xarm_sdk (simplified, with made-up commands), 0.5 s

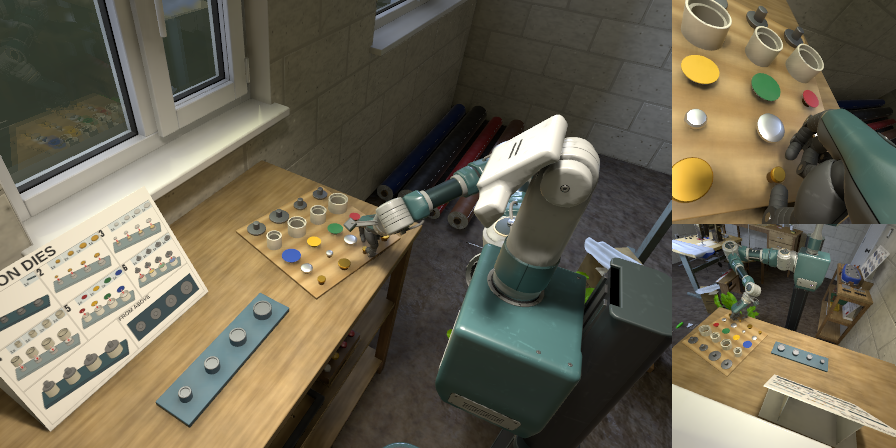R 398 -353 29, 0 1 -100, 65 -76 0, 16, tips 17 25 106, 17 69 108, 6 43 74, -10 40 66, -21 39 60. Base. Camera 118 525 889, 30 -70 -65, -90 -44 6
arm.set_servo_cartesian([397.6, -353.4, 29.4, -179.9, -0.4, 40.6])
arm.set_gripper_position(142)
arm.move_thumb(17.4, 25.1, 106.0)
arm.move_index(17.2, 68.8, 108.0)
arm.move_middle(6.0, 43.3, 74.2)
arm.move_ring(-10.0, 40.2, 66.1)
arm.move_little(-21.4, 39.5, 59.5)
base.move(0.0, 0.0, 0.0)

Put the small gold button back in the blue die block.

arm.set_servo_cartesian([396.3, -353.1, 15.7, -179.9, -0.4, 40.5])
arm.set_gripper_position(143)
arm.move_thumb(17.2, 25.2, 106.1)
arm.move_index(17.2, 69.0, 108.0)
arm.move_middle(6.0, 43.4, 74.6)
arm.move_ring(-10.0, 40.2, 66.5)
arm.move_little(-21.2, 39.5, 59.9)
base.move(0.0, -0.1, 0.0)
